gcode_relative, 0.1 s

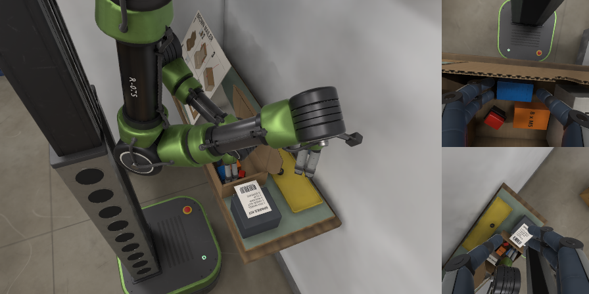R 361 -304 354, 14 0 -99, -70 -71 -10, 39, tips 0 -29 146, 12 28 147, -12 27 147. L 257 -73 48, -9 0 -100, 0 100 0, 66, tips 0 42 145, 12 -41 146, -12 -41 146. Base. Camera 16 -600 885, 25 58 -77, 93 -37 2

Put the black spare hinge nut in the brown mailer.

T1 G91 G1 X0.0 Y0.0 Z0.0 A0.0 B0.0 C0.0 S39.6
T2 G91 G1 X0.0 Y0.0 Z7.7 A-0.3 B0.0 C0.3 S64.9
T2 M100 (thumb) 0.0 -2.0 0.0
T2 M100 (index) 0.0 1.8 0.0
T2 M100 (middle) 0.0 2.5 0.0
